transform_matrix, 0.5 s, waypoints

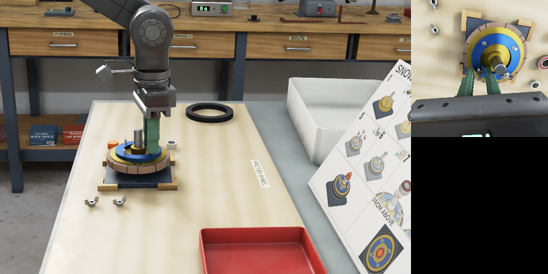R 556 -26 89, 0 0 -100, -25 97 0, 20. Base. Camera 581 -1016 500, 7 93 -37, 100 -7 4
matrix: -0.967 -0.254 -0.003 0.556 -0.254 0.967 -0.003 -0.026 0.003 -0.002 -1.000 0.089; gripper: 0.020
base: 0.000 0.000 0.000

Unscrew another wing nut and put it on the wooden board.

matrix: -0.967 -0.255 0.000 0.556 -0.255 0.967 -0.003 -0.026 0.001 -0.003 -1.000 0.084; gripper: 0.000
base: 0.000 0.000 -0.001
